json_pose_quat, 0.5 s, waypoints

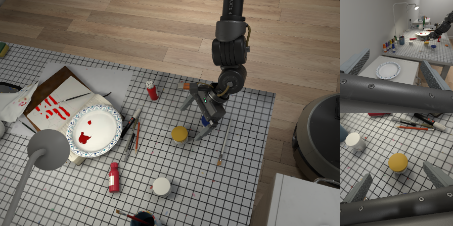R 425 -694 99, 45 -52 -73, -76 -65 -1, 110. L 472 41 328, 41 -90 -10, -87 -36 -33, 110. Camera 798 -505 919, -41 -28 -87, -32 93 -15
{"right": {"position": [0.425, -0.694, 0.099], "rotation": [0.151, 0.845, -0.388, 0.336], "gripper": 0.110}, "left": {"position": [0.472, 0.041, 0.328], "rotation": [0.263, 0.549, -0.499, 0.617], "gripper": 0.110}}

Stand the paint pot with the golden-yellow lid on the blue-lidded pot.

{"right": {"position": [0.450, -0.728, 0.048], "rotation": [0.157, 0.839, -0.400, 0.334]}, "left": {"position": [0.471, 0.042, 0.329]}}
